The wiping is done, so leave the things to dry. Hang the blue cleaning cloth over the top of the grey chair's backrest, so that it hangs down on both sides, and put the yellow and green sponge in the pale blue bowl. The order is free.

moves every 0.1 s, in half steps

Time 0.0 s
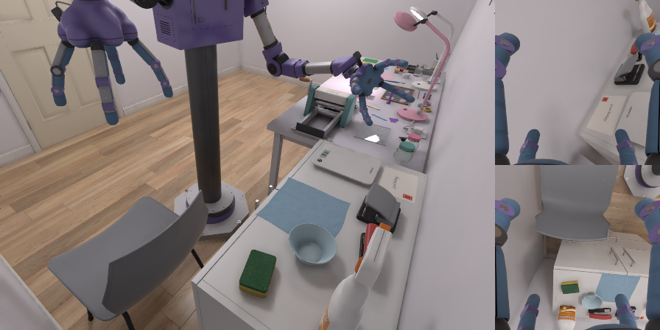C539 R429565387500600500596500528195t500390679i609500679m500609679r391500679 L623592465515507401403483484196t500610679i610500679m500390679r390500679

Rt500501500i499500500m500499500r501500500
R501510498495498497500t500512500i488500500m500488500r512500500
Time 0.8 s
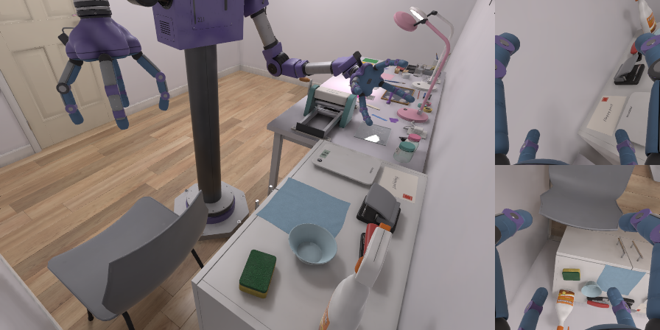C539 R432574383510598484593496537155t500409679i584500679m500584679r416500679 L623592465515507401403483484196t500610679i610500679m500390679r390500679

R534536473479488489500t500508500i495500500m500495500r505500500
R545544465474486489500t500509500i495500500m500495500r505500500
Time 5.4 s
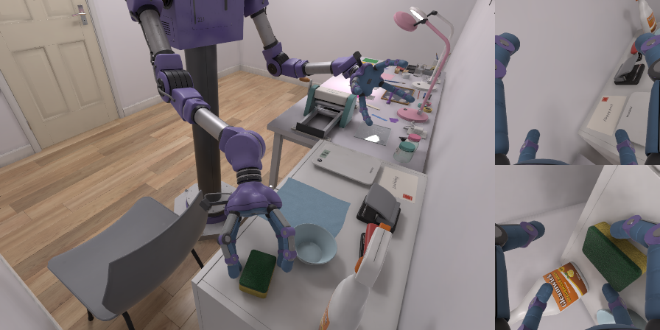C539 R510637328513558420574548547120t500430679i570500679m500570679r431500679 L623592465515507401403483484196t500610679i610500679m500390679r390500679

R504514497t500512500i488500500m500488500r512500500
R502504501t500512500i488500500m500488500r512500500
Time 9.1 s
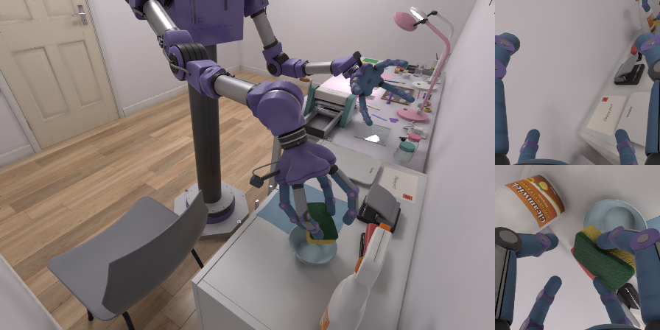C539 R546618345540580457552519583080t500450679i550500679m500550679r450500678 L623592465515507401403483484196t500610679i610500679m500390679r390500679

R496508498501504498500
R496518498503510499500
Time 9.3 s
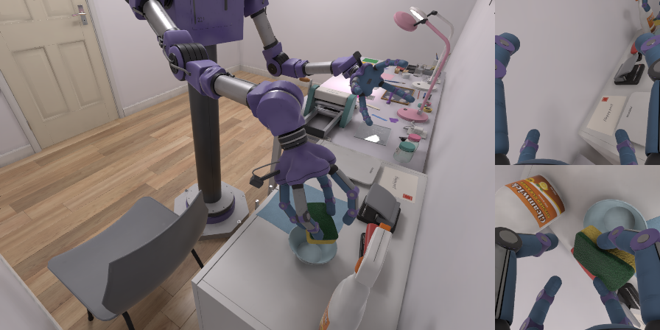C539 R545618344540580456553518583080t500450679i550500679m500550679r450500678 L623592465515507401403483484196t500610679i610500679m500390679r390500679

R495532497505516498500
R495540497506522496500
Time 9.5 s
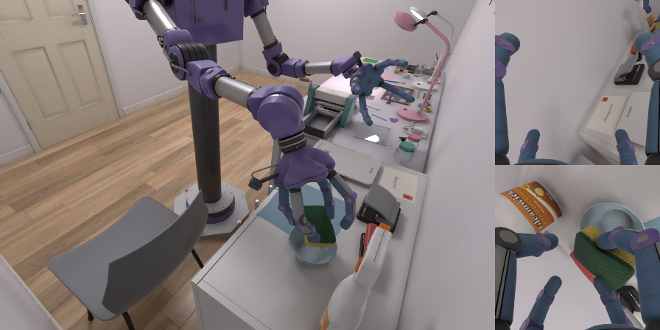C539 R545621344538581456558516580080t500450679i550500679m500550679r450500678 L624592465515507401403483484196t500610679i610500679m500390679r390500679

R490546497507524495500
R492544498506522496500
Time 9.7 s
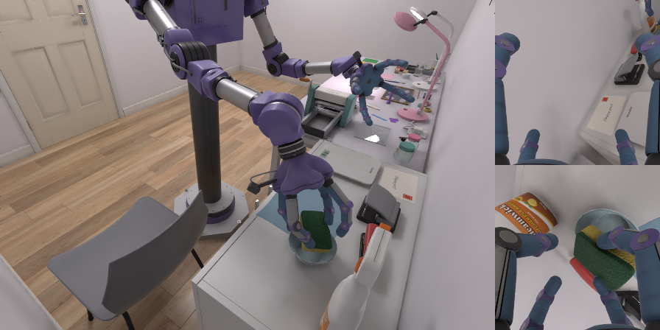C539 R544626344536582455565513575080t500450679i550500679m500550679r450500678 L623592465515507401403483484196t500610679i610500679m500390679r390500679

R494536499506518496500
R496524500504514497500t500494500i503503500m502504500r494500501
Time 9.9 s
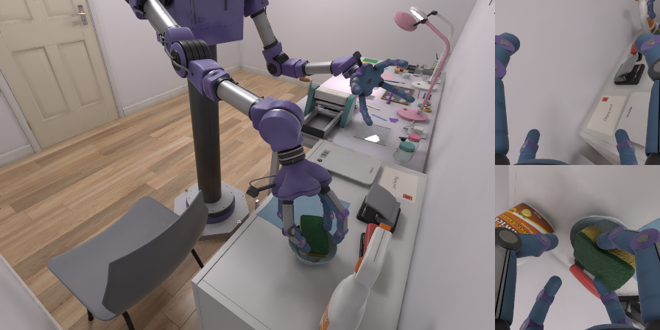C539 R543630344534582454570511571080t500450679i550500679m500550679r450500678 L624592465515507401403483484196t500610679i610500679m500390679r390500679

R497512496t500484500i515503500m502517500r484500501
R500502496i517503499m502518499r485500500
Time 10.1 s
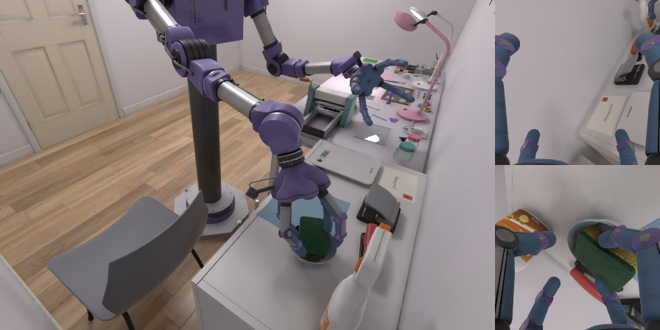C539 R543632343533582454572510568094t500443679i555501679m501557679r444500679 L623592465515507401403483484196t500610679i610500679m500390679r390500679

R501496494i516502499m502515499
R498500495i511500499m500507499
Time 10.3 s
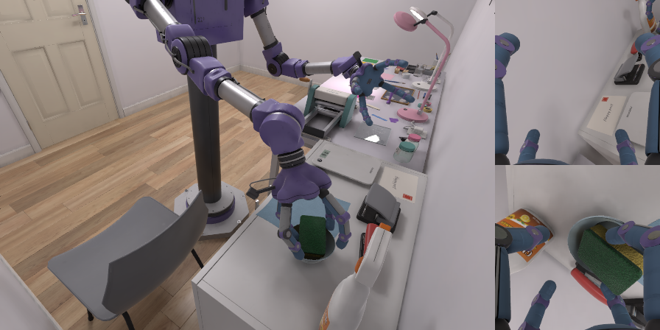C539 R543632343533582454572510569113t500435679i565503678m502568678r435500679 L623592465515507401403483484196t500610679i610500679m500390679r390500679

R499498493i508499500m499500500
R498498495m498497501
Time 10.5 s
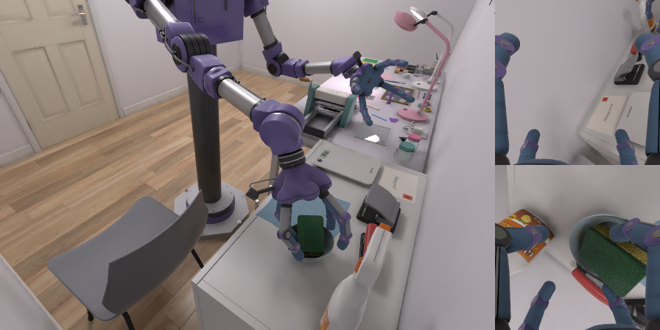C539 R543631342533582454572510569116t500434679i570502678m501570678r434500679 L623592465515507401403483484196t500610679i610500679m500390679r390500679

R498498495i503498500
R498496495i501498500m499498500
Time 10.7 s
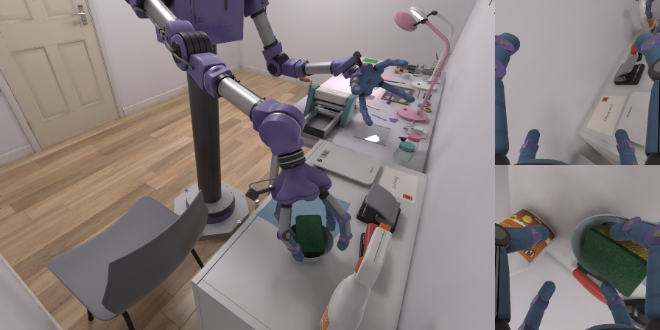C539 R542631342533582454572510569114t500434679i571502678m500568679r434500679 L623592465515507401403483484196t500610679i610500679m500390679r390500679

Ri500498501
Ri499499501m500499500
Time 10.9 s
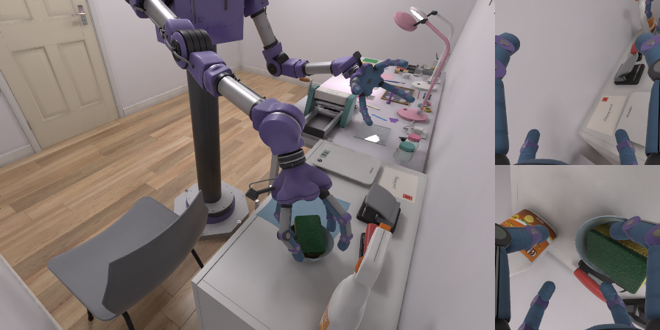C539 R542631341533582454572510568113t500434679i571501678m500567679r434500679 L623592465515507401403483484196t500610679i610500679m500390679r390500679

R500502500i498499501
Ri498499500
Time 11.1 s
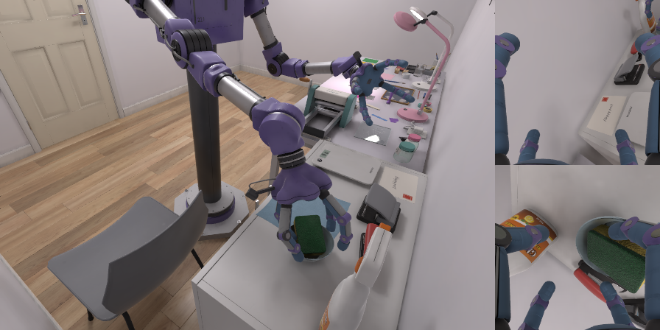C539 R542631341533582454572510568112t500434679i569500679m500566679r434500679 L623592465515507401403483484196t500610679i610500679m500390679r390500679

Ri498499500
R500502500500500500500
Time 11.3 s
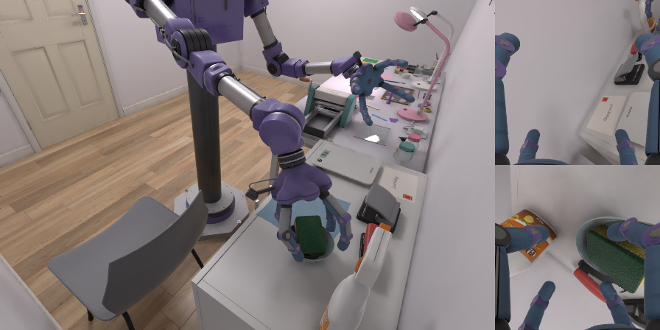C539 R542631341533582454572510568112t500434679i567500679m500566679r434500679 L623592465515507401403483484196t500610679i610500679m500390679r390500679

hold
hold
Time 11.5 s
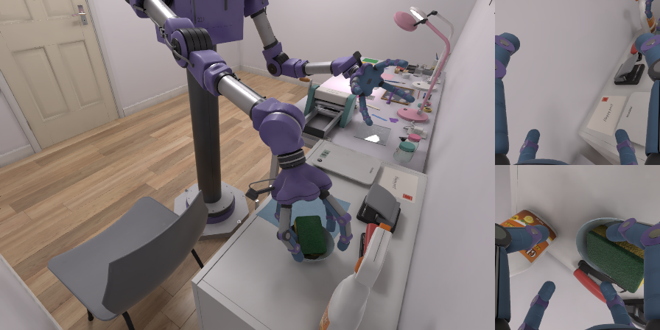C539 R542631341532583454572510568112t500434679i566500679m500566679r434500679 L623592465515507401403483484196t500610679i610500679m500390679r390500679

R501476498
R502450501t500505500i495500500m500495500r505500500
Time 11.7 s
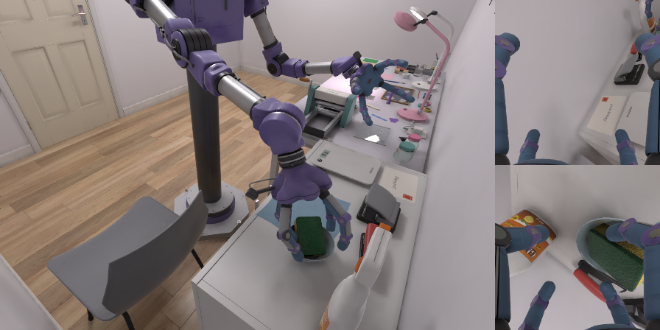C539 R542629341532583454572510568112t500434679i566500679m500566679r434500679 L624592465515507401403483484196t500610679i610500679m500390679r390500679

R500440509497494501500
R499446520495488502500t500505500i495500500m500495500r505500500
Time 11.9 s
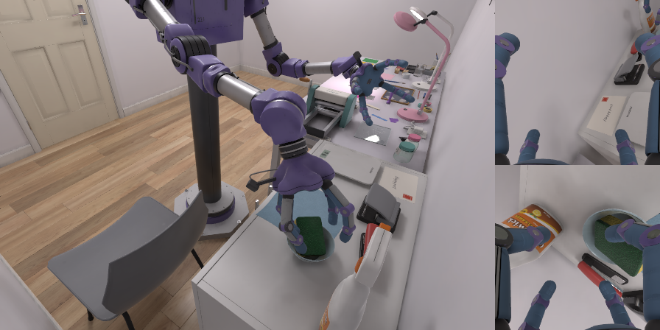C539 R542623342533582454571511569105t500438679i563500679m500563679r437500679 L623592465515507401403483484196t500610679i610500679m500390679r390500679

R497452523494486504500t500504500i495500500m500495500r505500500
R498462535491480504500t500504499i494500499m500494499r506500499
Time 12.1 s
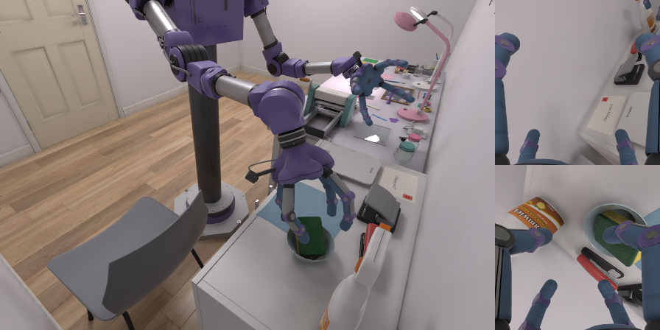C539 R542618344534582453568513573101t500440679i561500679m500561679r440500679 L623592465515507401403483484196t500610679i610500679m500390679r390500679

R497478550488472505500t500501500i499500500m500499500r501500500
R493498562485466508500t500506499i492500499m500492499r508500499
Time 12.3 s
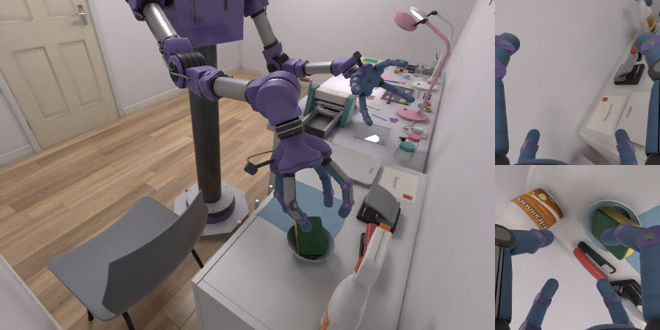C539 R542615349537580453560518578096t500442678i558500678m500558678r442500678 L624592465515507401403483484196t500610679i610500679m500390679r390500679

R495504563485464508500t500500501i500500501m500500501r500500501
R496508561485464508500i501500500
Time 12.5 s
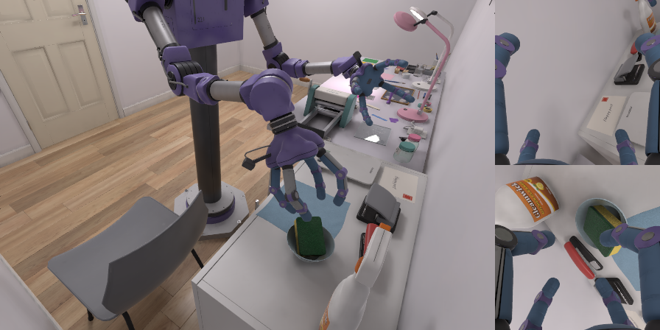C539 R541615356540579454549524584090t500445678i555500678m500555678r445500678 L623592465515507401403483484196t500610679i610500679m500390679r390500679

R496510561485464508500
R493512562485464508500t500499500m500501500
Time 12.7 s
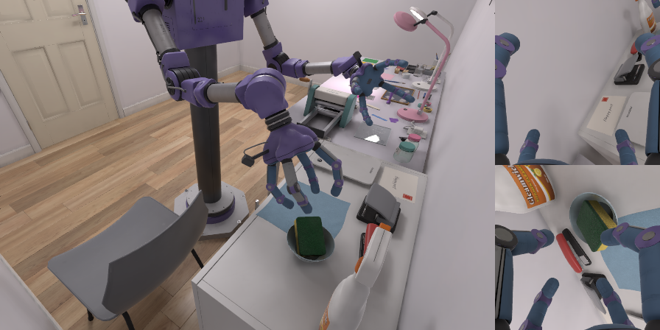C539 R541616362544577454537531588095t500442679i557500679m500557679r443500679 L623592465515507401403483484196t500610679i610500679m500390679r390500679

R495510563485464508500
R494514564485464508500
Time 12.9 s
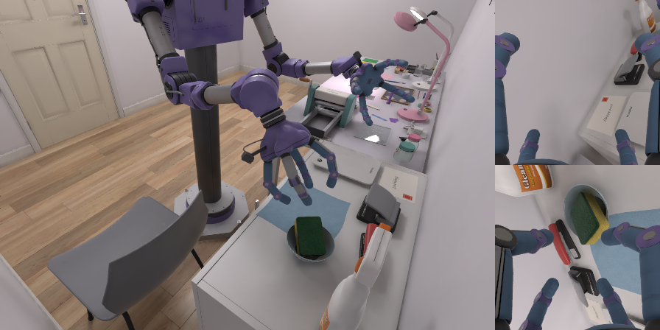C539 R540616369548576456525537590095t500442679i558500679m500557679r443500679 L623592465515507401403483484196t500610679i610500679m500390679r390500679

R494520569485464508500
R495538576487468507500
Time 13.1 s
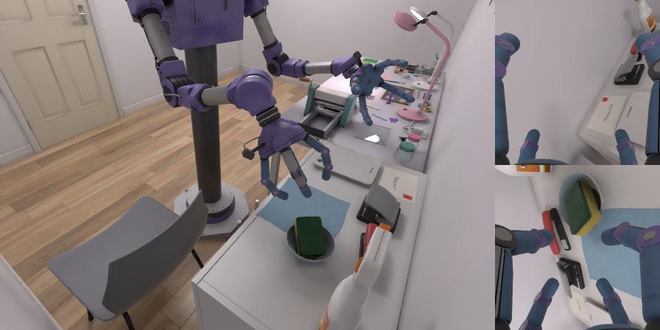C539 R539618376551575458512543590095t500442679i558500679m500557679r443500679 L623592465515507401403483484196t500610679i610500679m500390679r390500679

R495554580490472506500
R495562572494482504500
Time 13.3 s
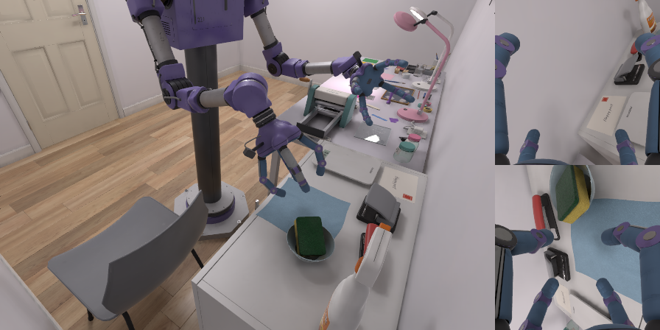C539 R539624385553575460501547588095t500442679i558500679m500557679r443500679 L624592465515507401403483484196t500610679i610500679m500390679r390500679

R496556552
R499538529
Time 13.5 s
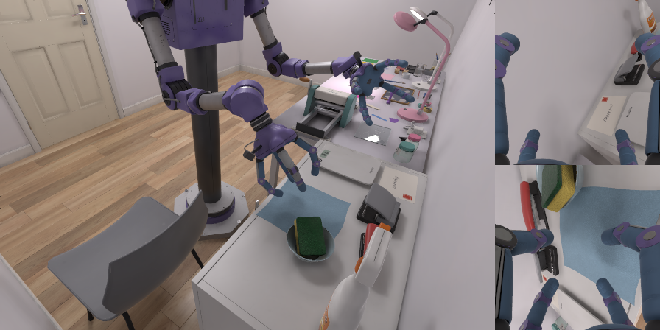C539 R539630391554574461498548588095t500442679i558500679m500557679r443500679 L623592465515507401403483484196t500610679i610500679m500390679r390500679

R499518511
hold
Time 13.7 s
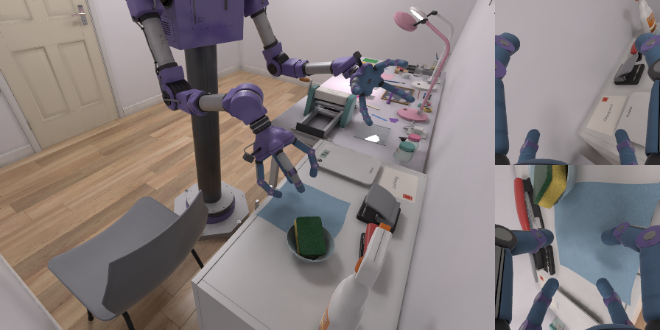C539 R538632392554574461498548588095t500442679i558500679m500557679r443500679 L623592465515507401403483484196t500610679i610500679m500390679r390500679

hold
R500514500
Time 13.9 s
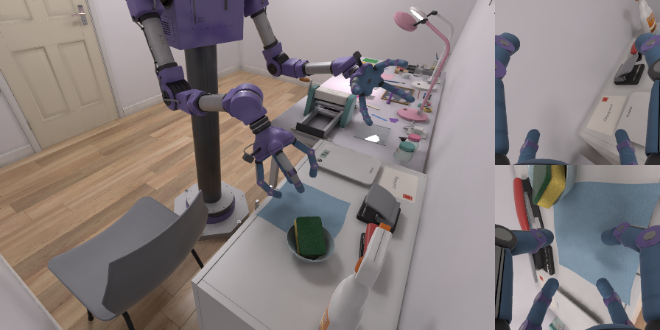C539 R538632392554574461498548588095t500442679i558500679m500557679r443500679 L623592465515507401403483484196t500610679i610500679m500390679r390500679

R500530500
R499540502
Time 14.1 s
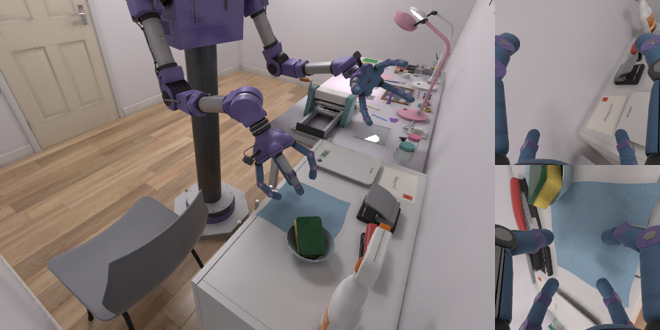C539 R538635392554574461498547588095t500442679i558500679m500557679r443500679 L623592465515507401403483484196t500610679i610500679m500390679r390500679

R501540503
R501540503
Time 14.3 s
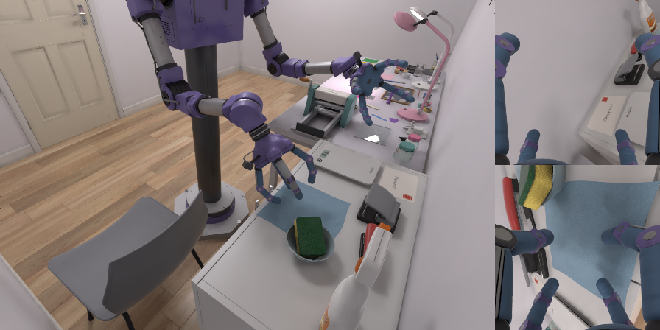C539 R538639393554574461498547588095t500442679i558500679m500557679r443500679 L623592465515507401403483484196t500610679i610500679m500390679r390500679

R502536501
R500522500
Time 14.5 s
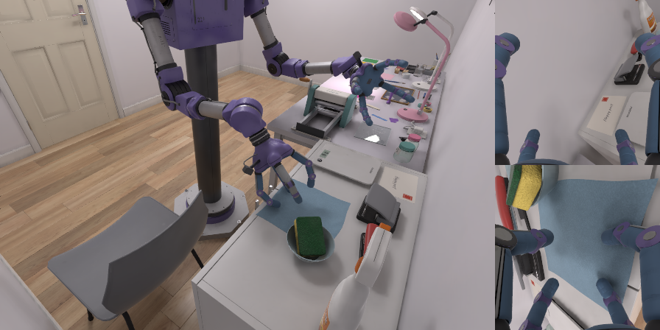C539 R539643393554574461498547588095t500442679i558499678m500557679r443500679 L623592465515507401403483484196t500610679i610500679m500390679r390500679

R500508500502500501500
Ri501502501
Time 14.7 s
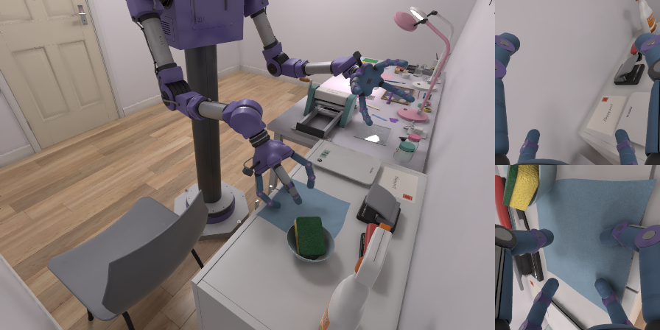C539 R539643393554575461498547588093t500442679i556498678m499555678r443500679 L623592465515507401403483484196t500610679i610500679m500390679r390500679

Rm502504501
Ri503503502
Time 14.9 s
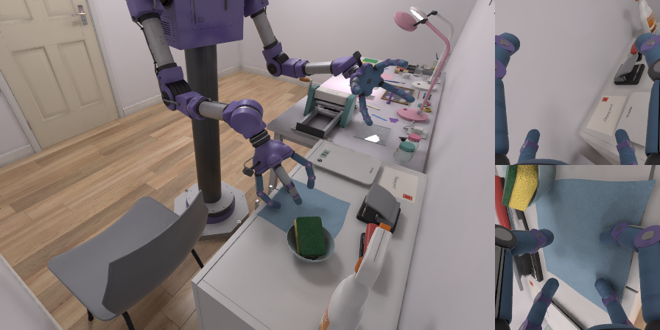C539 R539643393554575462498547588093t500442679i556498678m499555679r443500679 L623592465515507401403483484196t500610679i610500679m500390679r390500679

R499506502t500506500i496502501m502496501r506500500
hold
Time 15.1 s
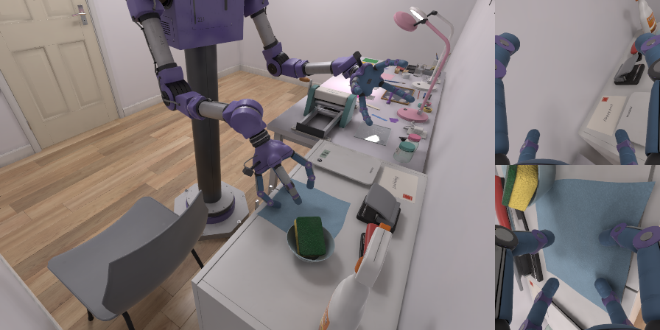C539 R539643393554575462498547588088t500445679i553498679m499553679r445500679 L623592465515507401403483484196t500610679i610500679m500390679r390500679

R496508503t500506500i495502500m501495500r506500500
R496506503t500506500i495501500m501495500r506500500
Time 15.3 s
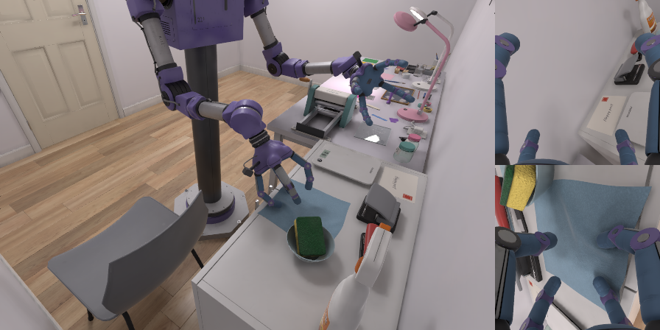C539 R538644393554575462498547588081t500449679i550499679m499550679r449500679 L623592465515507401403483484196t500610679i610500679m500390679r390500679

R495506502t500506500i495501500m501495500r506500500
R496506503t500506500i496501500m501495500r506500500
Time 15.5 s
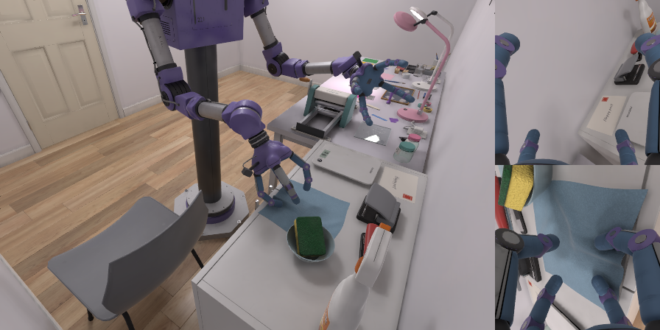C539 R538644393554575462498547588073t500453679i546499678m499546679r453500679 L623592465515507401403483484196t500610679i610500679m500390679r390500679

R496506503t500506499i496501500m501495500r506500499
Rt500506500i496501501m501496501r506500500
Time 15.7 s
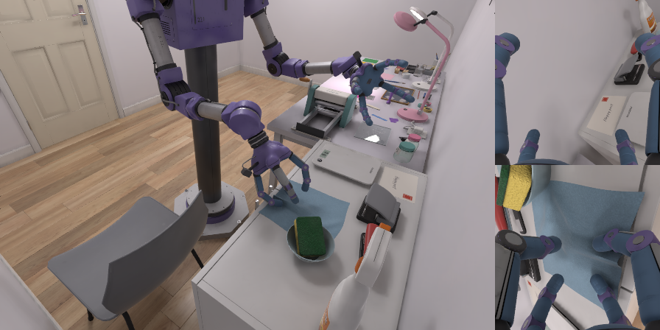C539 R537645394554575462498547588066t500457679i543498678m499543678r456500679 L623592465515507401403483484196t500610679i610500679m500390679r390500679

R497506501t500505500i497502501m501496501r505500500
R496506503t500504500i496502500m501496500r505500500
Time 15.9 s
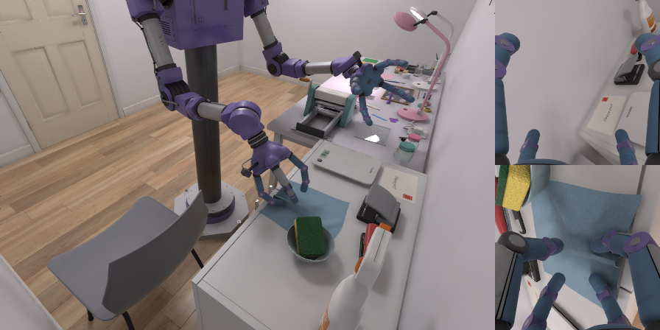C539 R537645394554575462498547588060t500460679i540498679m499540679r459500679 L623592465515507401403483484196t500610679i610500679m500390679r390500679

R496506503t500505500i495502500m501495500r505500500
R496506503t500505500m501495500r505500500
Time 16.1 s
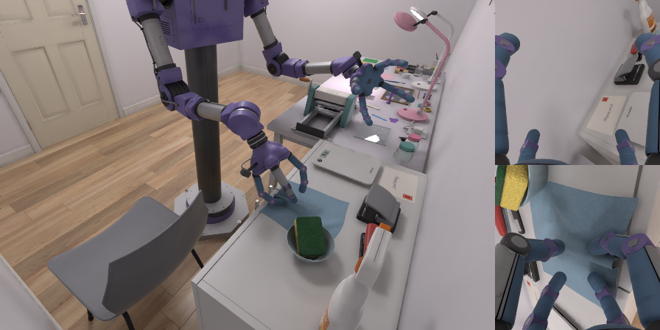C539 R537645394554575462498547588053t500463679i536499678m499536679r462500679 L623592465515507401403483484196t500610679i610500679m500390679r390500679

Rt500505500i497501501m501496500r505500500
R496504503t500505500i497501501m501495500r505500500
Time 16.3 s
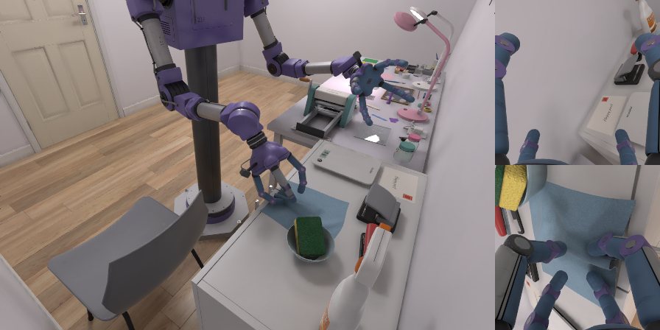C539 R537646394554575462498547588047t500466679i534499678m499534679r465500679 L623592465515507401403483484196t500610679i610500679m500390679r390500679

R496506503t500505500i497501501m501496500r505500500
R496506503t500505500i496501500m501496500r505500500
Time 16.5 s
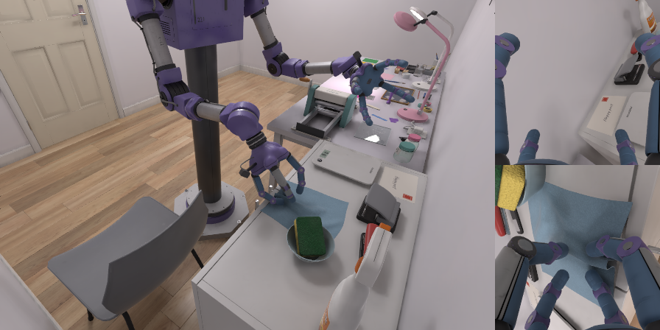C539 R536646394554575462498547588041t500470679i531498678m499530678r468500679 L623592465515507401403483484196t500610679i610500679m500390679r390500679

R497506501t500505500i496502500m501496500r505500500
R497506501t500505500i496502501m501496501r506500500
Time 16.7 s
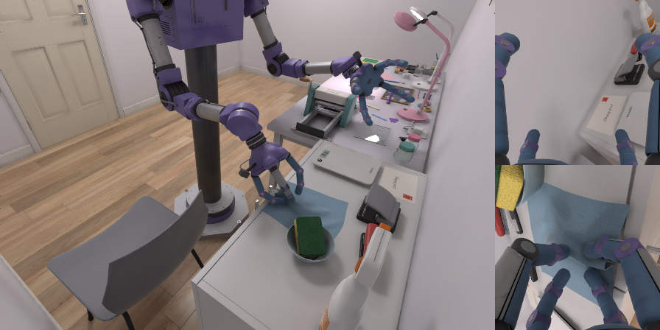C539 R536647395554575462498547588035t500473679i528499678m499528678r471500679 L623592465515507401403483484196t500610679i610500679m500390679r390500679

R496506503t500505500i497501501m501496501r506500500
R496506503t500505500i496501501m501496501r506500500
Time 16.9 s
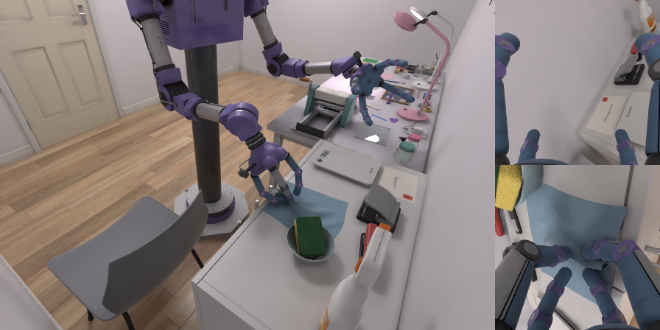C539 R536647395554575462498547588029t500476679i525498678m499525679r475500679 L623592465515507401403483484196t500610679i610500679m500390679r390500679

R496506503t500505500i496501500m501495500r506500499
R496506503t500505500i496502500m501495500r506500499
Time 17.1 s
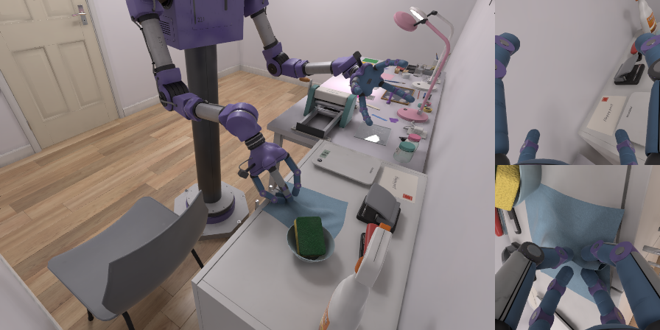C539 R535647395554575462498547588022t500479679i521498678m499521679r478500679 L623592465515507401403483484196t500610679i610500679m500390679r390500679

Rt500505500i496502500m501495500r506500500
R497504501t500505500i497502501m501496500
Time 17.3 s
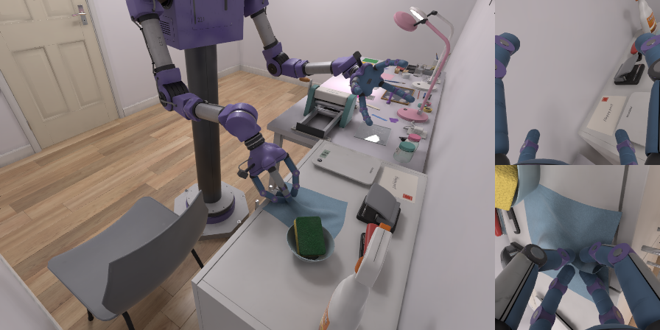C539 R535648395554575462498547588015t500483679i518499678m499518679r482500679 L623592465515507401403483484196t500610679i610500679m500390679r390500679

R496504500t500505500i497501501m501496500r505500500
R496504503t500505500i497501501m501496501r506500500
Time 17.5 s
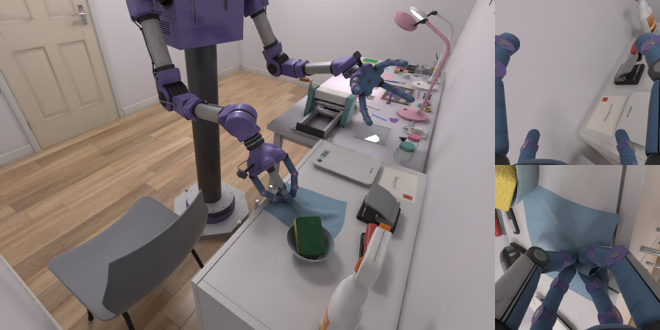C539 R535648395554575462498547588010t500486679i516498678m499515678r484500679 L623592465515507401403483484196t500610679i610500679m500390679r390500679

R496502503t500505500i496501501m501496501r506500500
R496502503t500505499i496502500m501495500r506500499
